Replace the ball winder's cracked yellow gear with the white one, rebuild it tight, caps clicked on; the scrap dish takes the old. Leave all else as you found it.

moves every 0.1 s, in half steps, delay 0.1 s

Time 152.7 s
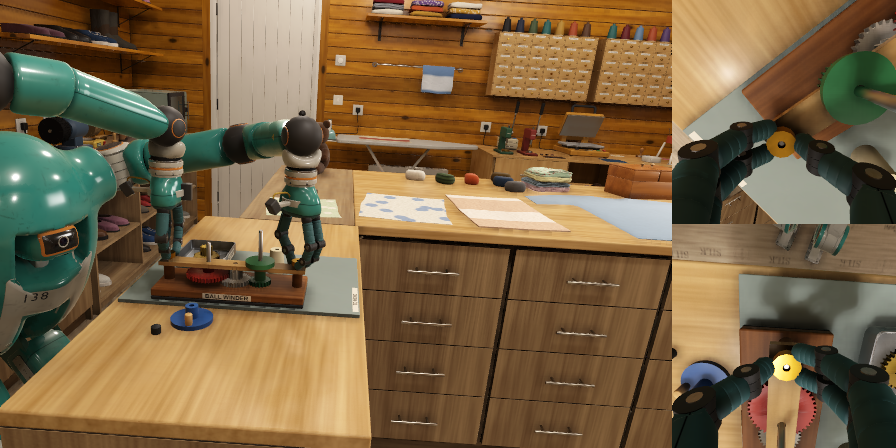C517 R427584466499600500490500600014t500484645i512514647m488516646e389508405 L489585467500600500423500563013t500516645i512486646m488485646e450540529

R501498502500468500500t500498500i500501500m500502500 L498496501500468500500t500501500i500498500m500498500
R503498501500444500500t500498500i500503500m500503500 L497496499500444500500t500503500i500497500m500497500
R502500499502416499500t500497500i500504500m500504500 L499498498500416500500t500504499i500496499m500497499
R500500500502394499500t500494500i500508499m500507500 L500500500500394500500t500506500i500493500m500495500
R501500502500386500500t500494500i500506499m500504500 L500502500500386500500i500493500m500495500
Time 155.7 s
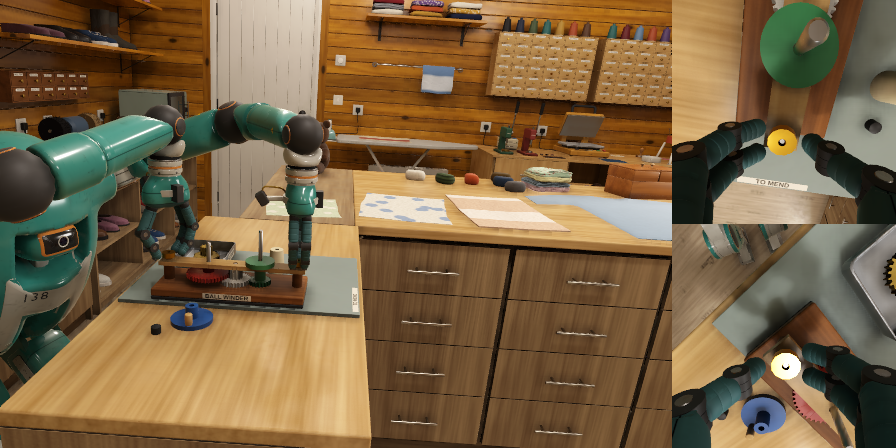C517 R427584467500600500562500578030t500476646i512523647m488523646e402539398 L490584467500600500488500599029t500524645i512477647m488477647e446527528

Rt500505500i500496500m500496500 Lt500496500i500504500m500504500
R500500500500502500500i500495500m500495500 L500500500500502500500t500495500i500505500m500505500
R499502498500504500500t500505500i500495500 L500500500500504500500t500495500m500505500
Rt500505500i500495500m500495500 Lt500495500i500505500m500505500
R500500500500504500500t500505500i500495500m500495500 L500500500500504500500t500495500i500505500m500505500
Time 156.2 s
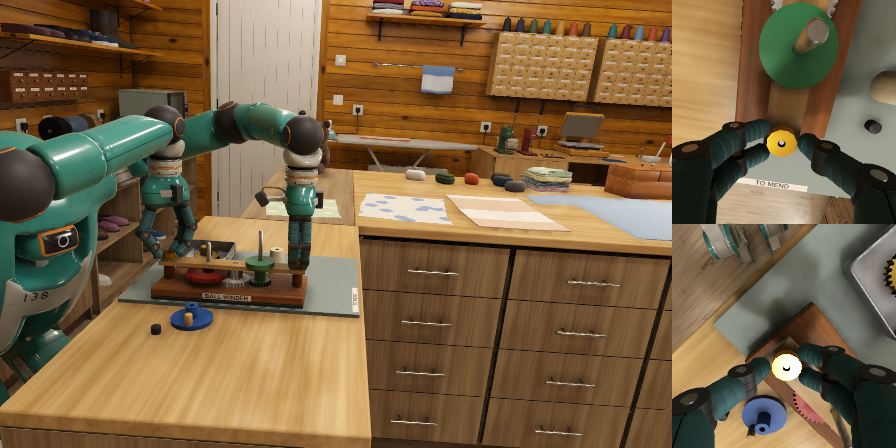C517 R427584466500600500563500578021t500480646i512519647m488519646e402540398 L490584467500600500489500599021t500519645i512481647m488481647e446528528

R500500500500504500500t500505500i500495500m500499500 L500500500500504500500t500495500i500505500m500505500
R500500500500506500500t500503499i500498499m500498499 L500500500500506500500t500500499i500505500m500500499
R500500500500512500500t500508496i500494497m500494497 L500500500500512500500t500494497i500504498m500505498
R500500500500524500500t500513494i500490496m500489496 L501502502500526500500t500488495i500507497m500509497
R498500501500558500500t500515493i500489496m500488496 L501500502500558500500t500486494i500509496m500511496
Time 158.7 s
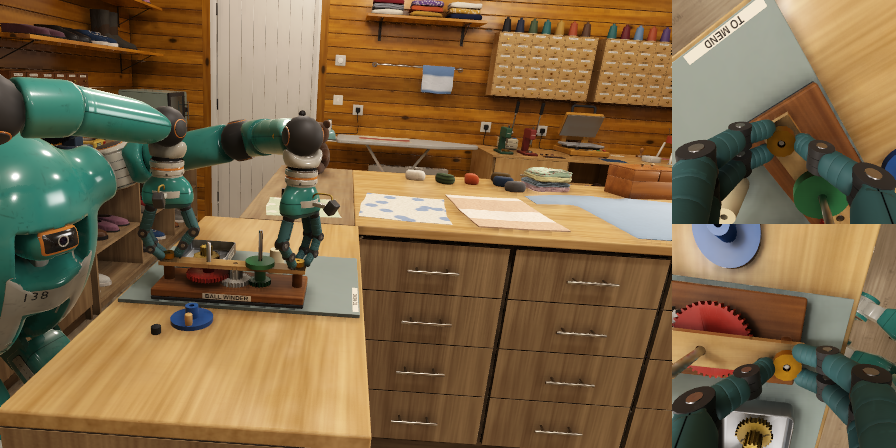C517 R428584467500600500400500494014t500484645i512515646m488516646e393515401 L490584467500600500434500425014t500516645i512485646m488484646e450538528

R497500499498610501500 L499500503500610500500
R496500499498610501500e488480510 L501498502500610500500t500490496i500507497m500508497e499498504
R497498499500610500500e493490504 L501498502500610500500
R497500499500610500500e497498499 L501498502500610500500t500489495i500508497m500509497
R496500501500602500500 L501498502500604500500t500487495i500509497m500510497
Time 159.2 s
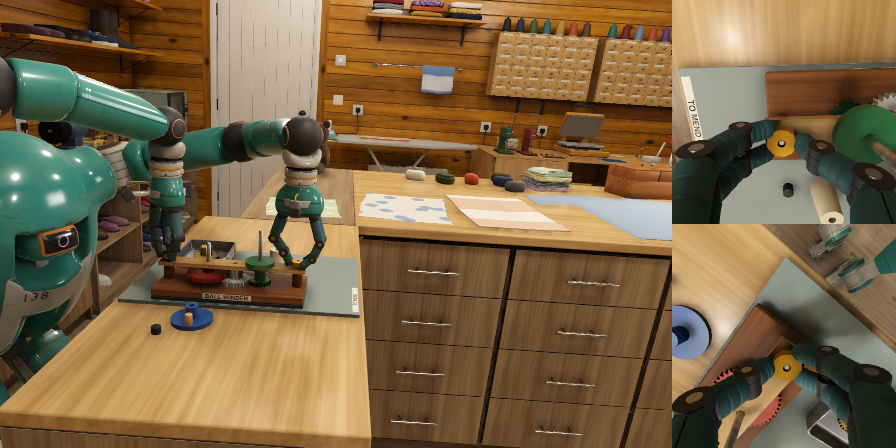C517 R428584466500600500444500583014t500485645i512515646m488516646e390509404 L489584467500600500402500519014t500516645i512485646m488485646e450539529

R498500501500564500500 L501500502500566500500t500490496i500507498m500508497
R498500501500524500500 Lt500489496
Lt500490496
L500498500500500500500
Rt500511496i500493498m500492498 Lt500492497i500505498m500506498
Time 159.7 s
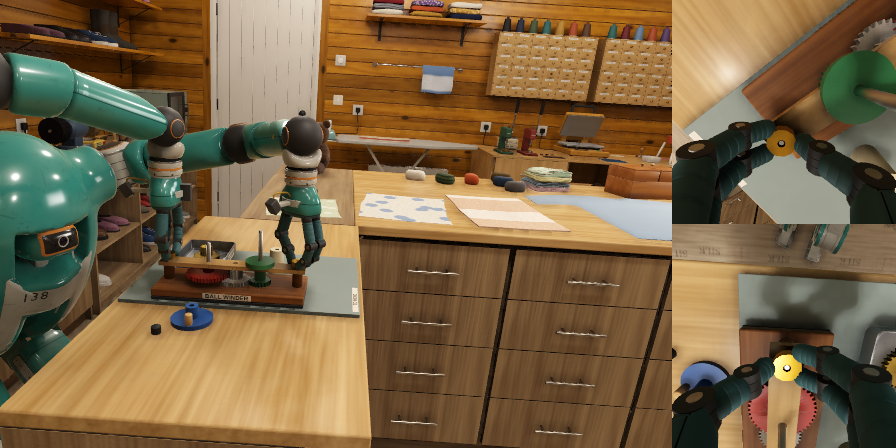C517 R427585466500600500491500600014t500485645i512515646m488516646e389508405 L489585467500600500423500563014t500516645i512485646m488485646e450539529

R500498500500496500500t500504499i500497499m500497499 L500498500500498500500t500497499i500502499m500502499
R501498502500490500500t500499500i500501500m500501500 L500498500500490500500t500501500i500499500m500499500
R501498502500470500500t500498500i500502500m500502500 L500498500500468500500t500502500i500498500m500498500
R500498500500444500500t500497500i500503500m500503500 L500496500500444500500t500503500i500497500m500497500
R500498500500416500500t500497500i500504500m500504500 L499498498500416500500t500504500i500496500m500496500
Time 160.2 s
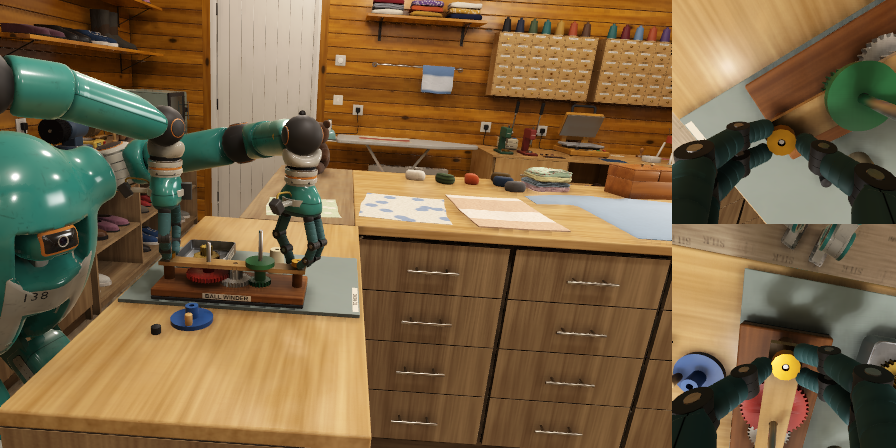C517 R427584466500600500474500597018t500482646i512517646m488517647e389509404 L489584467500600500413500550018t500518645i512483647m488483647e450539529

R501498502500394500500t500495500i500505500m500506500 L499500498500394500500t500505500i500494500m500495500
R503500501500386500500t500495500i500504500m500504500 L499500498500386500500
R503500501500384500500i500503500 L501500497500384500500i500497500
R501500502500384500500 L501500497500384500500
R501500502500384500500 L499500498500384500500t500501500e494486502
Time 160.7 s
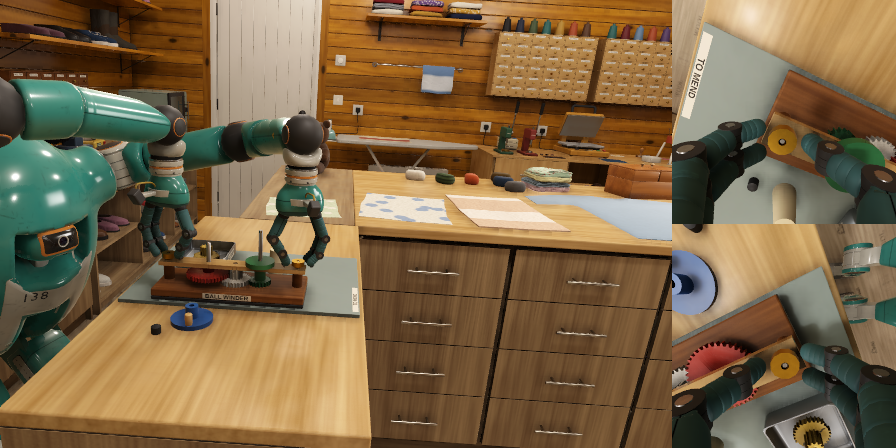C517 R427584467500600500405500530029t500476646i512522646m488523647e394517401 L490584467500600500411500453029t500523646i512477647m488478647e450538528

R501500502500384500500i500501500e512528492 L500500500500384500500
R499500503500384500500 L502500499499384498500
R499502503500384500500e512524498 L502502499500384500500
R499502503501384502500 L502500499500384500500
R498500501501384502500 L502500499500384500500
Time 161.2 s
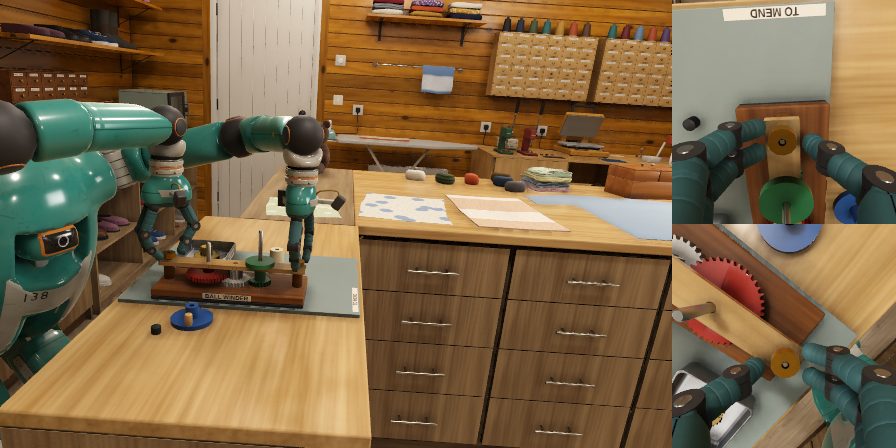C517 R427584467500600500429500429030t500476646i512523646m488523647e397525399 L490584467500600500500500400030t500524646i512477647m488477647e449536528

R498500501500384500500 L502500499500384500500
R498500501502382499500e507522496 L503500501500382500500
R498500501502382499500 L501500502500382500500
R497500499500384500500 L501500502500384500500
R497500499500384500500 L501500502500384500500
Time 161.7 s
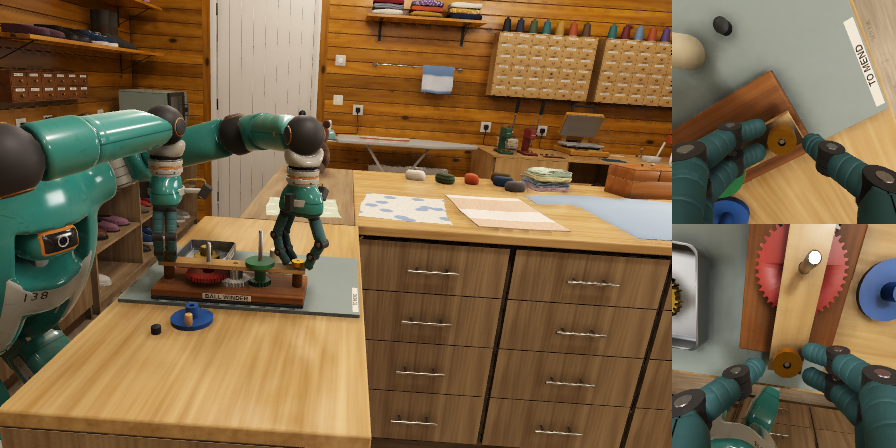C517 R427584467500600500531500405030t500475646i512523646m488523647e400532398 L490584467500600500589500455030t500524646i512477647m488477647e448534528

R500500500500384500500e507518502 L501500502499384498500
R499500498500384500500 L501500502500384500500
R497500499500384500500 L499500503500384500500
R499500498500384500500 L498500501500384500500e494484500
R499500498501384502500e505514503 L498500501500384500500
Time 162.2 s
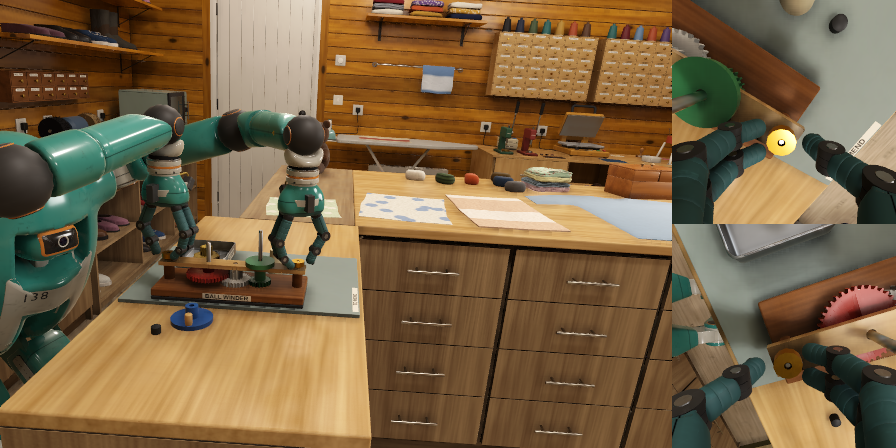C517 R426584467500600500599500483030t500475646i512523646m488523647e402538398 L490584467500600500581500558030t500524646i512477647m488477647e448532528

R499500498501384502500e497494497 L499498503500384500500
R502500499500384500500 L498498501500384500500
R502500499500392500500e502508499 L498500501498392501500
R502502499500432500500 L500502500500432500500
R500500500500476500500 L500500500500474500500
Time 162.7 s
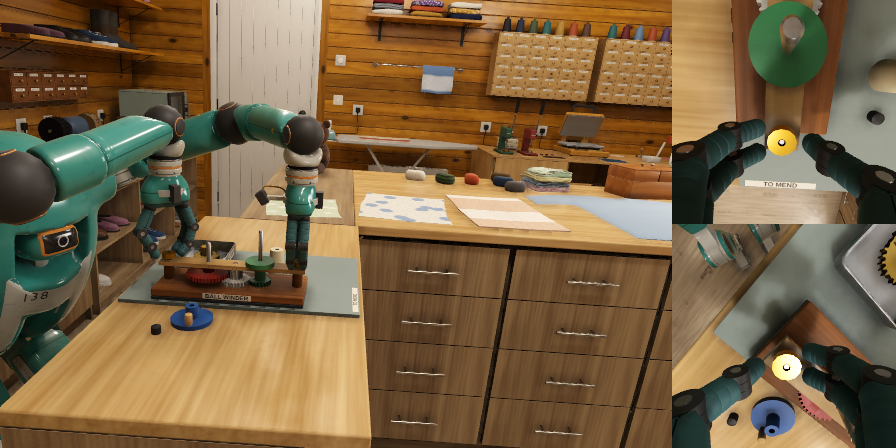C517 R427584467500600500566500575030t500475646i512523646m488523647e403540398 L490584468500600500493500600030t500524646i512477647m488477647e446528528

R498500501500496500500
hold
hold
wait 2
L501502502
hold
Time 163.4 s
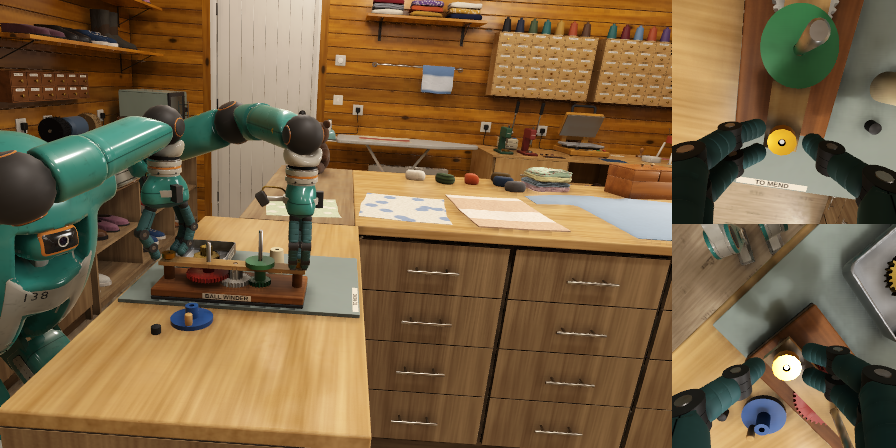C517 R427584467500600500562500578030t500475646i512523646m488523647e403541398 L490584467500600500488500599030t500524646i512477647m488477647e446528528

hold
hold
R502502499t500505500i500495500m500495500 L499502498500502500500t500495500i500505500m500505500
R504502499500502500500
R502502499500504500500t500505500m500495500 L500502500500504500500t500495500i500505500m500505500
R500500500500504500500t500505500i500495500m500495500 L500502500500504500500t500495500i500505500m500505500
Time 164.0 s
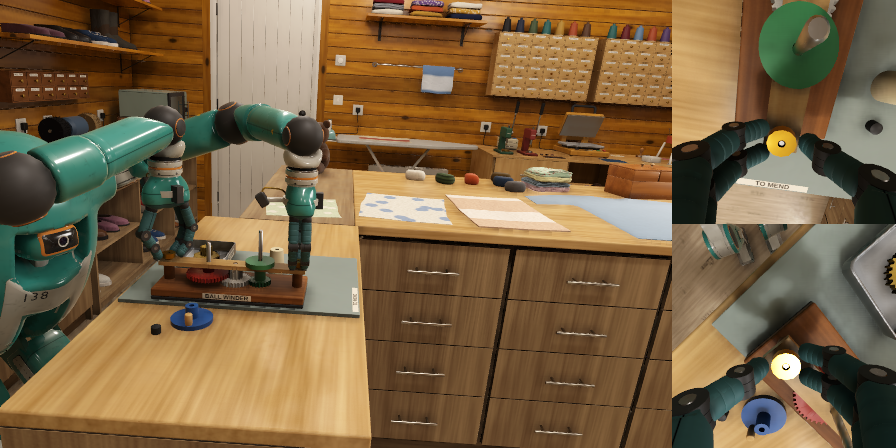C517 R427584467500600500563500578023t500479646i512519647m488519647e403541398 L490584467500600500489500599022t500520646i512481647m488481647e446528528

R500500500500504500500t500505500i500495500m500495500 L500500500500504500500t500495500i500505500m500505500
R500500500500506500500t500505500i500495500m500495500 L500500500500506500500t500495500i500505500m500505500
R500500500500512500500t500502500i500499500m500499500 L500500500500512500500t500499500i500501500m500501500
R500500500500526500500t500513494i500491496m500490496 L500502500500526500500t500487494i500509496m500510496
R500502500500560500500t500525486i500481491m500481491 L502502499500560500500t500475487i500519491m500519491
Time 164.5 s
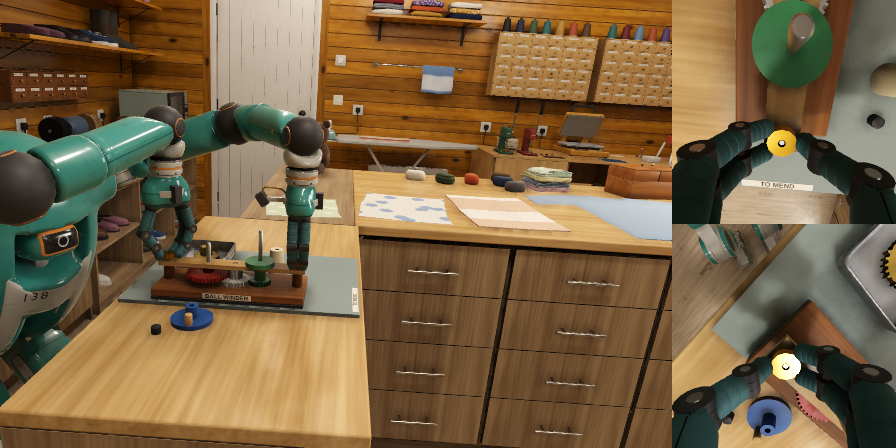C517 R427584467500600500569500572017t500482646i512516647m488516647e403541398 L490584467500600500498500600017t500518646i512484647m488484647e446528528

R498502501500594500500t500532480i500475487m500475487 L502500499500594500500t500467480i500525487m500526487
R499500503500610500500i500476488m500476488e494478500 L502500499500610500500t500469481i500524488
R501498502500614500500t500530482i500476489 L501498497500614500500t500471484i500522490m500523490
R501498502500614500500t500530483m500476488 L501498497500614500500t500477489i500518493m500518493
R501498502500614500500e492474502 L501498497500614500500t500478489i500517493m500517493
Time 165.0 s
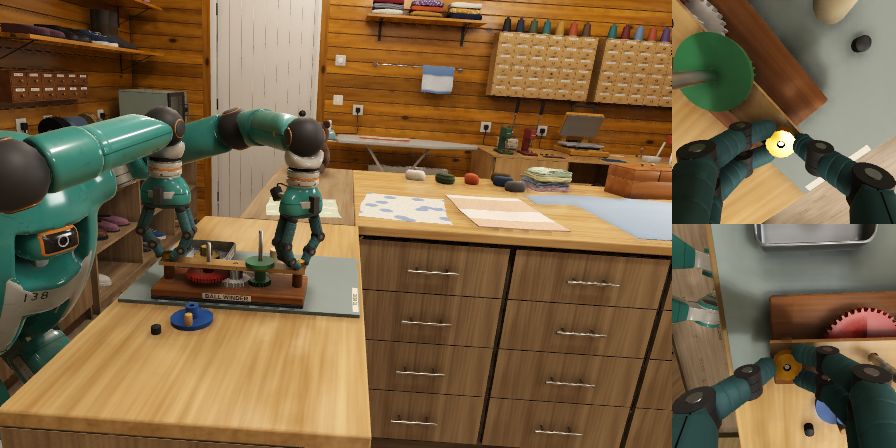C517 R427585467500600500599500489012t500485644i512514646m488514646e401537397 L490585467500600500578500563012t500515645i512486646m488486646e448531528

R503498501500614500500 L499498498502614499500
R503498501500614500500 L499498498500614500500
R502498499498614501500 L499498498500614500500
R502498499498614501500e490468507 L499498498499614498500
R502498499499614498500 L497498499499614498500
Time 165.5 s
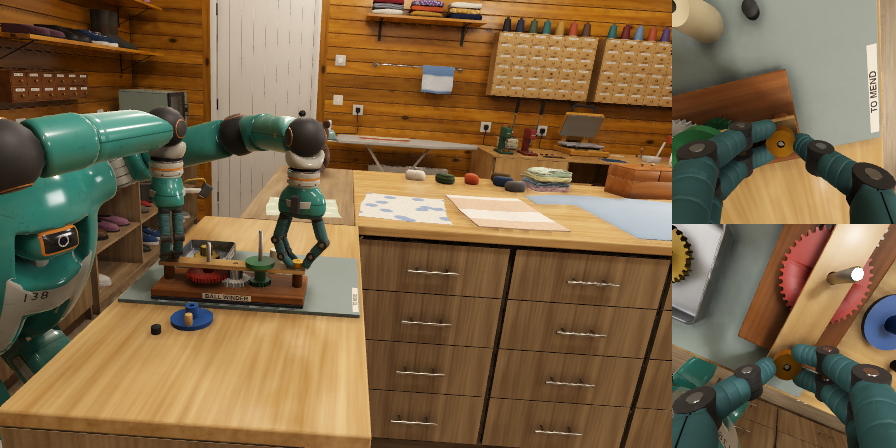C517 R427585467499600500539500408012t500485644i512514646m488514646e400531398 L490585467499600500592501462013t500515645i512485646m488485646e449534528

R502498499499616498500 L497498499500614500500
R501498497500616500500 L497498499502616499500e499500498
R501498497500614500500 L497498499499616498500t500477488i500519492m500519492
R501498497500614500500 L498498501499614498500
R499498498500614500500e485468507 L498498501500614500500t500475487i500520491m500520491
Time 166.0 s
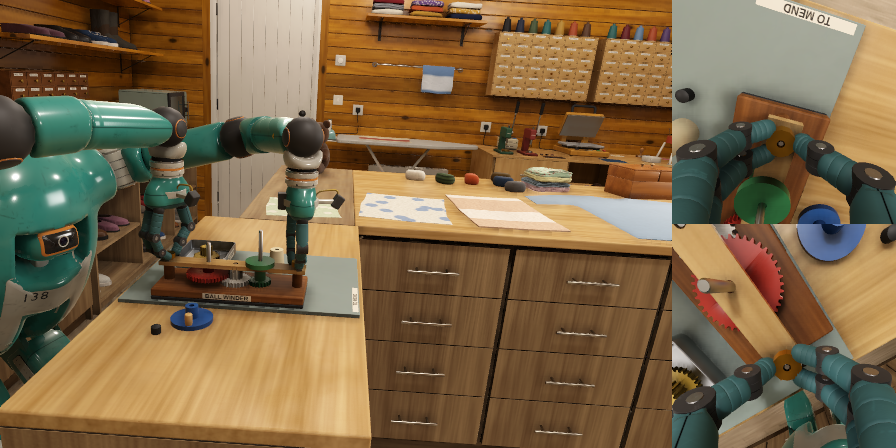C517 R428585467500600500437500422012t500485645i512514646m488514646e397523399 L490585466500600500511500401013t500515645i512485646m488486646e449536528

R499498498500614500500 L498498501500614500500t500472485i500522490m500522490
R499498498500606500500 L498498501500606500500t500469482i500525488m500524488
R499498498500568500500 L500498500500568500500
R498498501500526500500 L500498500500526500500
R498498501 Lm500523489
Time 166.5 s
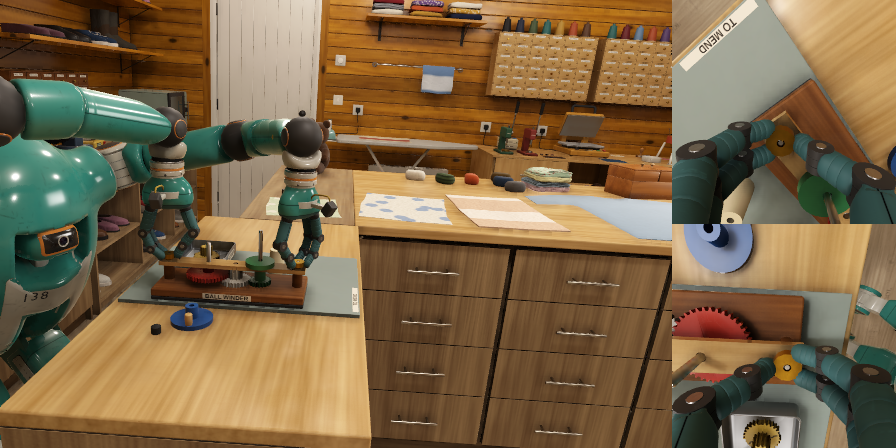C517 R428585467500600500400500493012t500485645i512514646m488515646e394517401 L489585467500600501435500424013t500515645i512484646m488486646e450538528

hold
L502498499500504500500
L504498499500518500500
L504498499497528499500
L506498498497524499500
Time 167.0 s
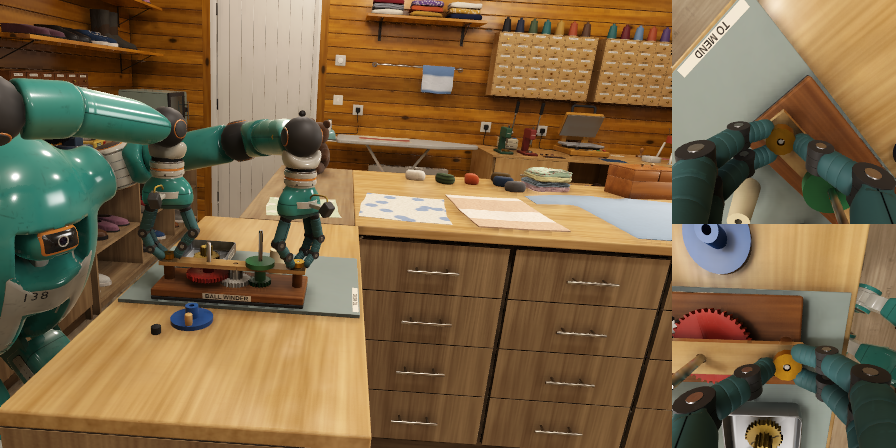C517 R428585467500600500400500493012t500485645i512514646m488515646e394517401 L489585467500600501428500430012t500515645i512484646m488488646e450538528

L506500498500514500500i500528487m500518491
hold
Li500528486m500515492
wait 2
R498500501t500516493i500488496m500487495 Lt500483493i500515495m500508497
Rt500501500i500499500m500499500 Lt500501500i500501500m500501500
Rt500499500i500501500m500501500 Lt500502500i500499500m500499500
R498498501t500498500i500503500m500503500 L505498494t500502500i500497500m500498500
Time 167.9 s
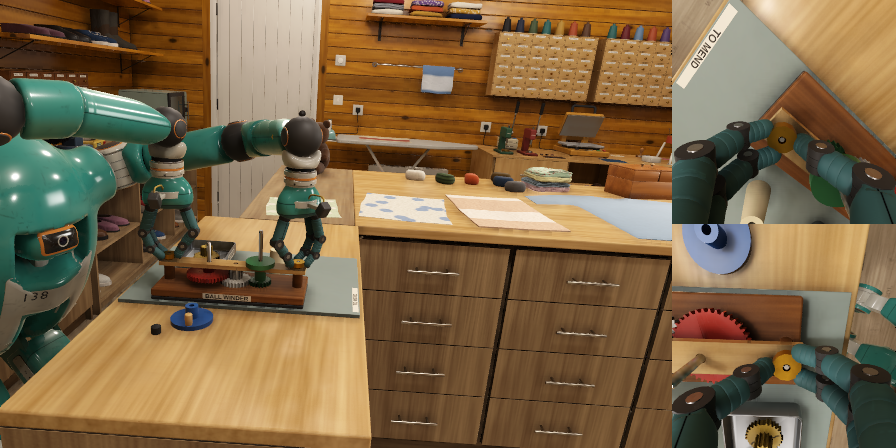C517 R428585467500600500400500494014t500484645i512514646m488515646e394517401 L489585467500600501422500437012t500516645i512483647m488490645e450538529

R500484500t500498499i500504499m500504499 L505480494t500502499i500496499m500496499
R501468497t500496499i500505500m500505500 L503460497497498499500t500507500i500492500m500488500
R511464482500506500500i500505500 L493458513497488499500t500513500i500489500m500481500
R523474466500512500500m500503501 L485470532500474500500t500510500i500491500m500485501
R534498447498518501500t500498501e489502478 L478492551501458502500t500506500i500495500
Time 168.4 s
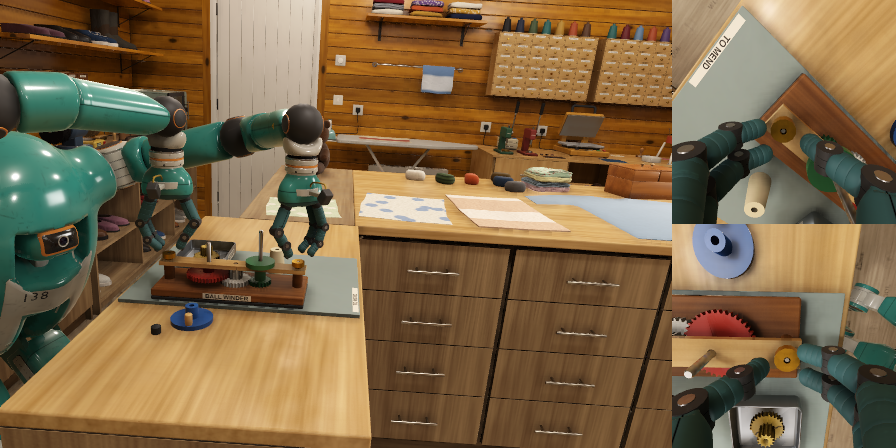C517 R429579465500600500400500496024t500478645i512520646m488520646e392515400 L489578468500600500424500435030t500525645i512476647m488480645e449535529

R542522434498522501500e493512471 L475510560500446500500m500497501e498492578
R547532429500524500500m500501500e496522468 L473520567500440500500e496490585
R547532429500524500500 L471518568501440502500e492496580
R544530434500524500500 L471518566501442502500
R538528440500524500500 L474516563500446500500
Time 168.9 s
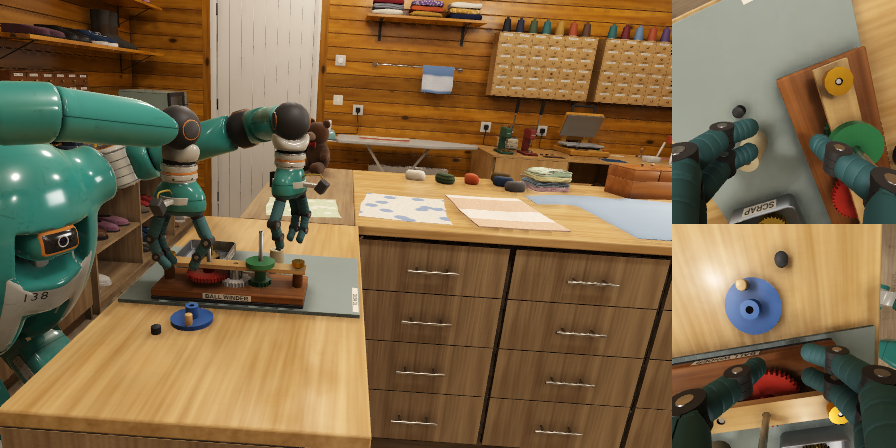C517 R440584448500600500401500516028t500476646i512522646m488522647e390519393 L482580484500600500464500407043t500530645i512471646m488470647e448533549

R527530458500516500500 L480514550500456500500
R516532476 L484512536501468502500
R507520489 L491506519501484502500
hold
hold
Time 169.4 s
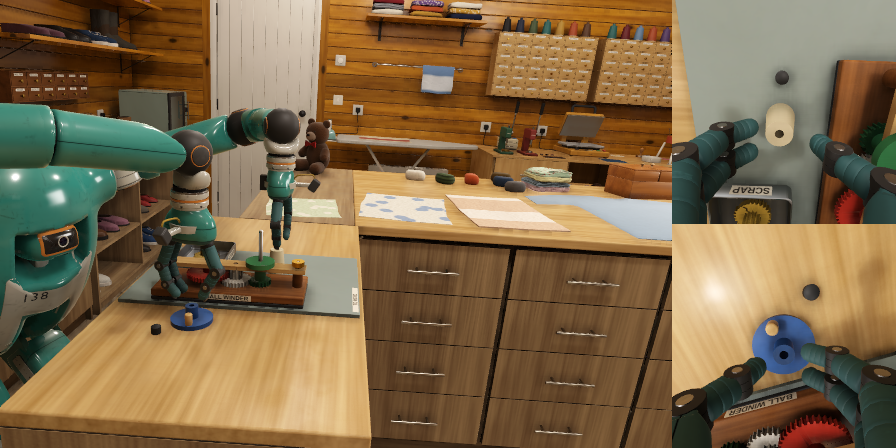C517 R446591438499600500404499528029t500476646i512522646m488522647e391524389 L477583496500600500498500400043t500530645i512471646m488470647e445534563

hold
R503512501 L498522501
R504524501 L494544502
R504530501 L496556501
R503528501 L498554501
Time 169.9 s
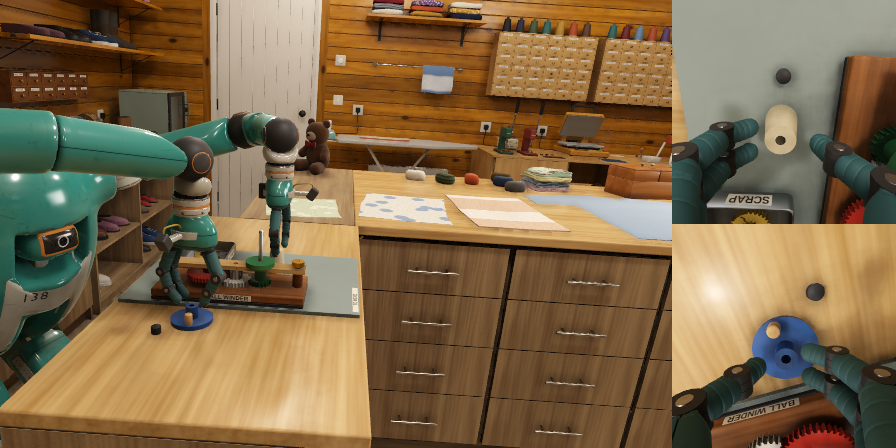C517 R447594438500600500404500528029t500476646i512522646m488522647e392525389 L476590496500600500498500400043t500530645i512471646m488471647e445535563

R500524500 L500546500
R500518500 L500534500
R500510500 L500518500
hold
hold
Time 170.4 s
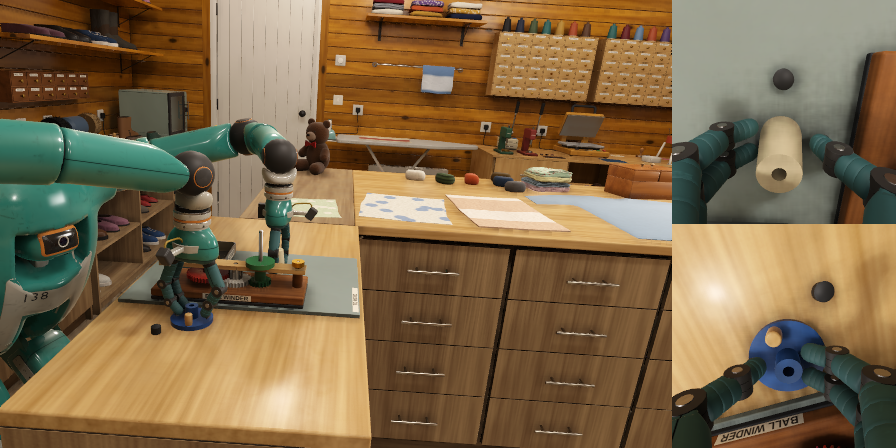C517 R447599438500600500404500527029t500476646i512522646m488522647e393527389 L476599496500600500498500400043t500530645i512471646m488471647e446540564

R498500501t500505500i500497501m500496500 L501500502t500496500i500504500m500504500
R498502501t500506500i500496501m500495500 L501502502i500505500m500505500
Rt500506500i500496500m500495500 L501502502t500495500m500505500
Rt500506500i500494500m500495500 Lt500496500i500505500m500505500
Rt500506500i500494500m500495500 Lt500496500i500505500m500505500
Rt500506500m500495500 Lt500496500m500505500
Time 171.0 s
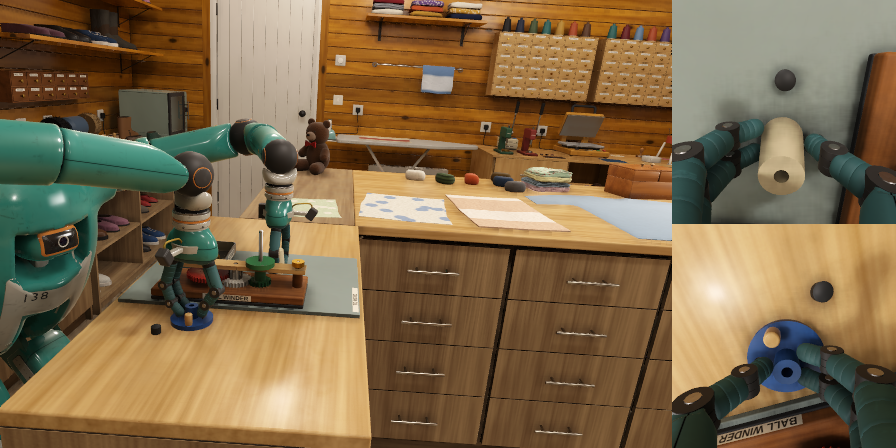C517 R447599438500600500404500527017t500483646i512518647m488517647e393528388 L476599497500600500498500400033t500525645i512476646m488476647e446540564

Rt500501500i500494500m500499500 Lt500501500i500505500m500501500
Rt500504498i500497499m500497499 Lt500501500i500505500
Rt500509496i500493497m500493497 L500498500t500498499i500501499m500503499
Rt500515494i500491496m500490496 L500492500t500491498i500503499m500507498
R500498500t500512495m500492497 L499468498t500488496i500504498m500508497e496484499
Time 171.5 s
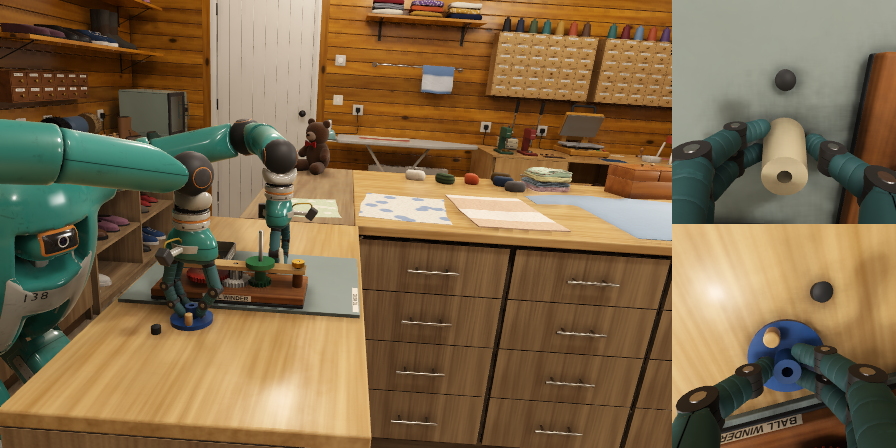C517 R447599438500600500404500527012t500485646i512514647m488515647e393528388 L476599497500600500498500400029t500525646i512481647m488478647e446540564

R500490500t500512495m500491497 L498446494t500489497m500508498e494472494
R501466502 L497426484i500505498
R501442508t500512495i500491496 L495418472m500509498
R500424525e495462525 L493418458i500506498
R501418542i500490496m500490497e499458538 L491424446m500510497
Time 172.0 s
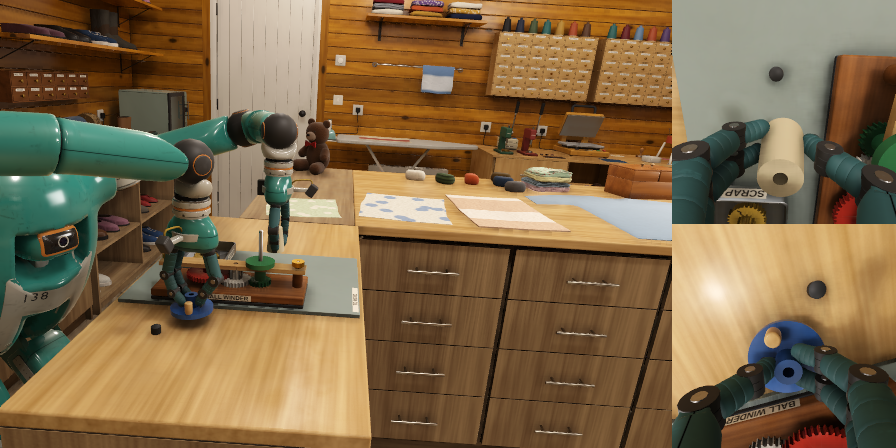C517 R447593439500600500404500528010t500487646i512514647m488515646e392525389 L476584493500600500498500400026t500522645i512480646m488478647e446533561

R501420556t500513494 L490428442
R501424563m500490496 L489432438t500490497
R500426567 L491432438i500507498
R502430566 L491436438m500510497
R502456565 L490464440t500489497
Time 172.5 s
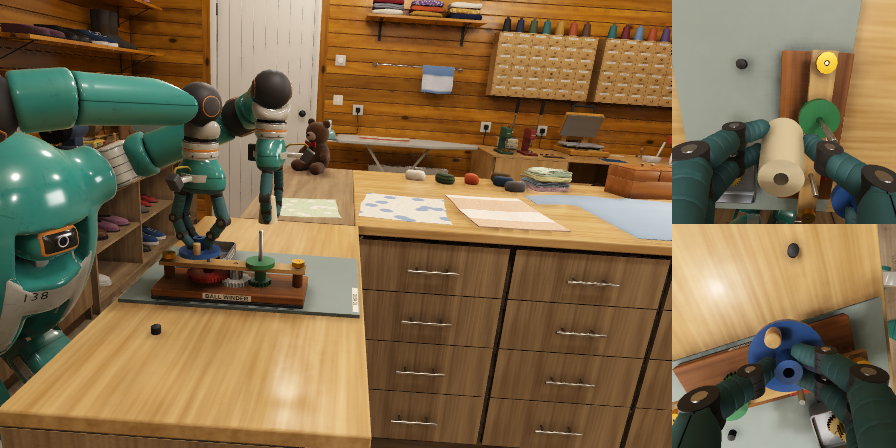C517 R447571454500600500404500527010t500487645i512514647m488514647e393515402 L473564477500600500498500400026t500522645i512481646m488478647e446525543

R500488559 L489498447m500511497
R501518537 L496524468
R502534514 L498532488i500507498
R501526502 L499524498t500488496
Li500508498
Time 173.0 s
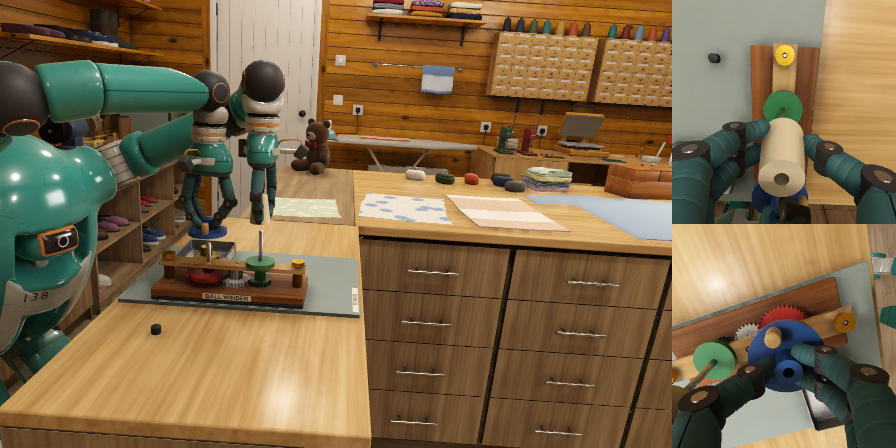C517 R447569466500600500404500528010t500487645i512514647m488515646e396514412 L472563466500600500498500400026t500522645i512481646m488478647e445524533

Lm500512496
hold
R500502500 L501500502
R502506499 L503504503
R502510499 L503508503
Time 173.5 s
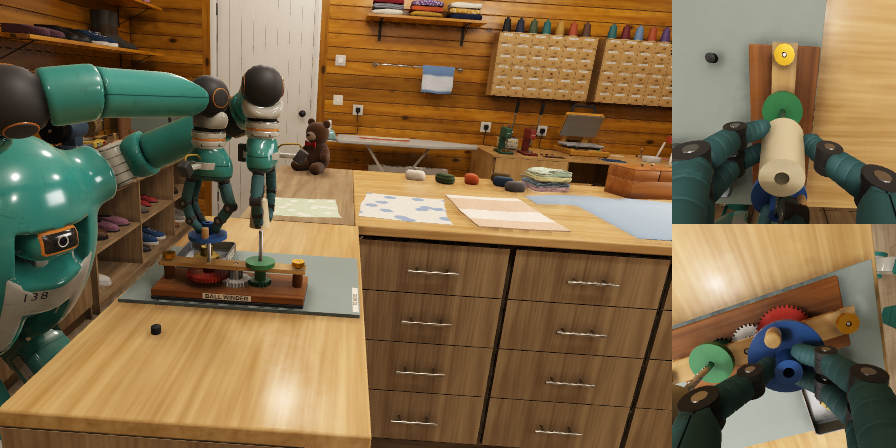C517 R447570466500600500404500528010t500487645i512514647m488515646e396515412 L472564466500600500498500400025t500522645i512481646m488479647e446525533

R502512499 L503510501
R500512500 L501510502
R500510500 L500510500
R500508500 L500510500
hold
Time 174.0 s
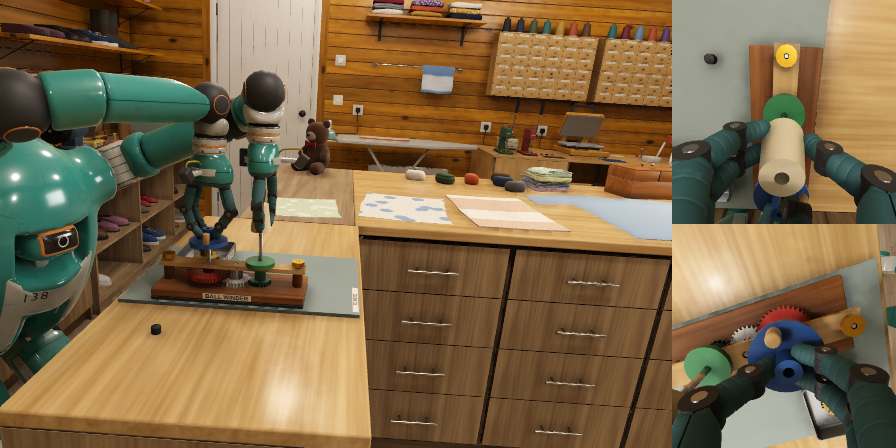C517 R447573466500600500404500528010t500487645i512514647m488515646e397516411 L472567467500600500498500400025t500522645i512481646m488479647e446526534

R500502500
hold
hold
R500516500 L500526500e502504506
R500534500 L500550500
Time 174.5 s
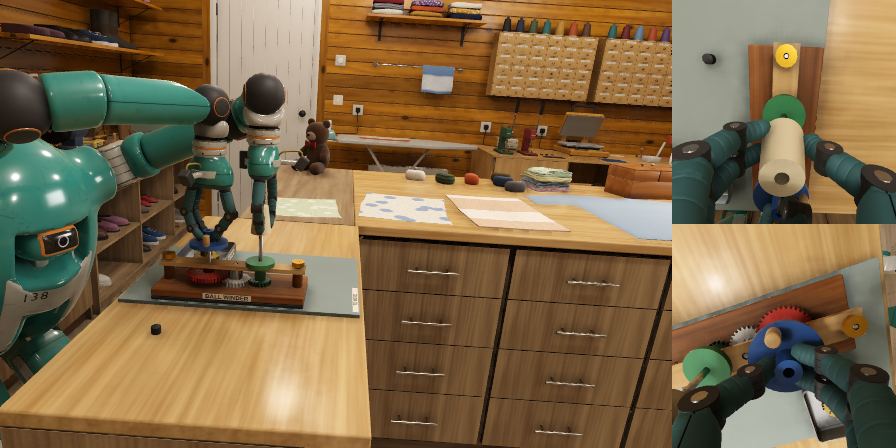C517 R447574466500600500404500528010t500487645i512514647m488515646e397516411 L472568467500600500498500400025t500522645i512481646m488479647e446527534

R500534500 L501556502
R500524500 L500550500
R498518501 L500538500
R500516500 L500524500
hold
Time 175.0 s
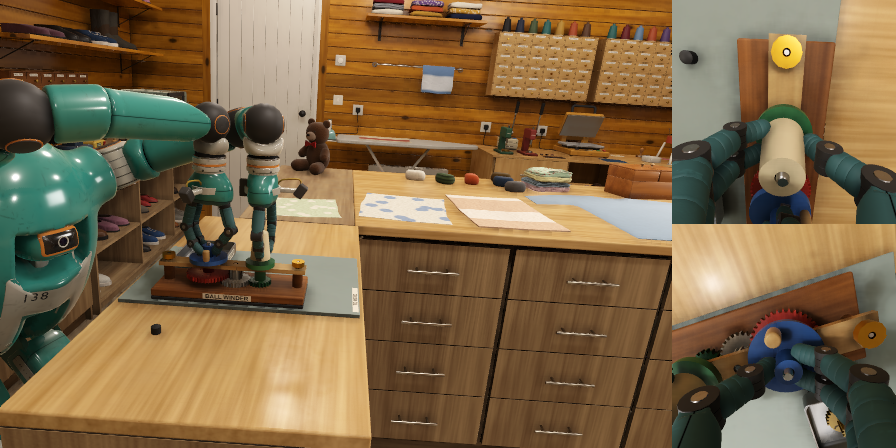C517 R447582466500600500404500527010t500487645i512514647m488514646e398519410 L472581467500600500498500400025t500522645i512481646m488479647e448531536

hold
L500500500
hold
R500502500t500509496i500492497m500492497 Lt500491497i500505498m500509497
Rt500503499i500497499m500497499 L500502500t500497499i500502499m500503499
Rt500499500i500501500m500501500 Lt500501500i500499500m500499500
R500502500t500498500i500502500m500502500 Lt500502500i500498500m500498500
R500498500t500497500i500504500m500504500 L502496499t500503500i500497500m500497500
R500476500t500496500i500504500m500504500e494484506 L502472499t500504500i500496500m500496500
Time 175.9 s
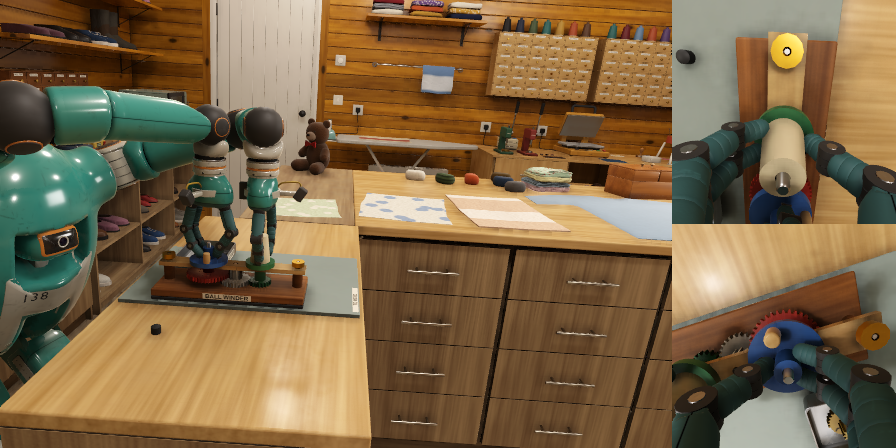C517 R447582466500600500404500528014t500484646i512516647m488516647e399520410 L472582467500600500498500400029t500525645i512479646m488477647e448532537

R499456496t500492500i500508500m500508500 L500444500t500506500i500492500m500494500
R490460476i500505500m500505500 L499424503
R485484452m500503500 L502424506t500503500
R483510438 L517452526
R481532433 L530490549
